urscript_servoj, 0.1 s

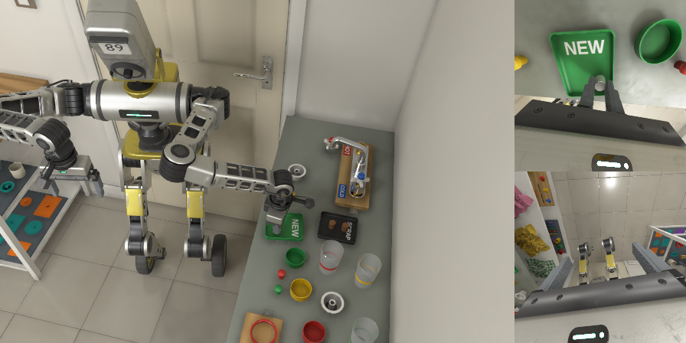R joints 120 34 -93 102 -62 98 -110, 389 -111 258, 0 0 -100, 0 -100 0, 110. L joints 99 -17 107 115 87 73 156, 327 430 41, 0 0 -100, 95 -31 0, 18. Torso joints 386. Camera 1116 371 1190, -66 -1 -75, -3 100 2
servoj([2.0971, 0.5897, -1.6256, 1.7869, -1.0896, 1.7085, -1.9216]) # right
rq_move(0) # right
servoj([1.7358, -0.2981, 1.8665, 2.0059, 1.5250, 1.2817, 2.7178]) # left
rq_move(212) # left
set_torso([0.386])

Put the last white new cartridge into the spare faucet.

servoj([1.7985, -0.3044, 1.8249, 2.0172, 1.4463, 1.3133, 2.7353]) # left
rq_move(255) # left
